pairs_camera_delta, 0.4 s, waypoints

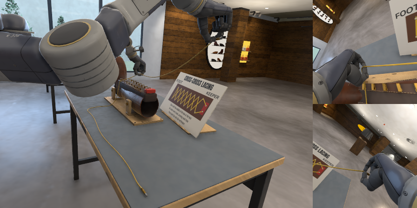R 186 -192 604, 36 78 51, 78 -55 30, 0, tips 18 38 106, 19 53 108, 7 45 63, -10 43 56, -22 42 51. L -106 -173 1240, -8 95 29, -63 18 -75, 0, tips 17 -40 106, 20 -49 107, 6 -45 63, -10 -43 56, -22 -42 51. Base. Camera 391, 8 -95 -29

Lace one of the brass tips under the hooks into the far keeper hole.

R: position x=+2 y=+2 z=+0 rotation rx=+0.0 ry=+0.0 rz=+0.1 thumb thumb_x=+2 thumb_y=+22 thumb_z=-15 index index_x=+5 index_y=-22 index_z=-20 middle middle_x=+0 middle_y=+0 middle_z=+0 ring ring_x=+0 ring_y=+0 ring_z=+0 little little_x=+0 little_y=+0 little_z=+0 | L: position x=+2 y=+2 z=+0 grip=+1 thumb thumb_x=+4 thumb_y=-23 thumb_z=-17 index index_x=+5 index_y=+21 index_z=-18 middle middle_x=+0 middle_y=+1 middle_z=+1 ring ring_x=+0 ring_y=+1 ring_z=+0 little little_x=+0 little_y=+0 little_z=+0 | base forward=+0 left=+0 turn_left=+0.0
